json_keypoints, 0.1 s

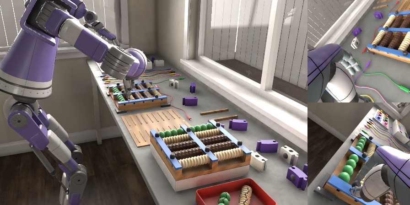R 355 -58 73, 0 0 -100, 0 100 0, 2, tips 16 35 124, 17 59 126, 6 45 63, -10 43 56. L 350 358 196, 0 0 -100, -86 51 0, 61, tips 15 -9 124, 21 -85 125, 4 -85 125, -12 -85 122. Base. Camera 41 -1385 611, 29 87 -39, 95 -32 -1
{"right": {"points": [355.3, -57.6, 193.1, 355.4, -68.8, 73.2, 355.4, -47.0, 73.1], "thumb": [15.9, 35.2, 124.2], "index": [17.2, 59.1, 125.5], "middle": [6.5, 44.8, 62.9], "ring": [-9.8, 42.8, 55.7]}, "left": {"points": [349.4, 358.2, 316.0, 315.1, 378.7, 195.9, 384.6, 337.9, 196.1], "thumb": [15.3, -9.2, 124.1], "index": [20.6, -84.7, 125.2], "middle": [4.1, -84.7, 125.5], "ring": [-12.3, -85.0, 121.6]}, "base": [0.0, 0.0, 0.000]}

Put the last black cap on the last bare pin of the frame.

{"right": {"points": [355.1, -59.1, 189.1, 355.4, -69.2, 69.1, 355.4, -49.2, 69.1], "thumb": [18.4, 52.0, 118.3], "index": [18.6, 43.4, 119.3], "middle": [6.5, 44.9, 62.8], "ring": [-9.8, 42.8, 55.6]}, "left": {"points": [349.4, 358.3, 316.0, 314.9, 378.8, 195.9, 384.7, 337.9, 196.1], "thumb": [15.3, -8.7, 124.1], "index": [20.6, -85.0, 125.4], "middle": [4.0, -85.4, 124.9], "ring": [-12.4, -84.3, 122.1]}}
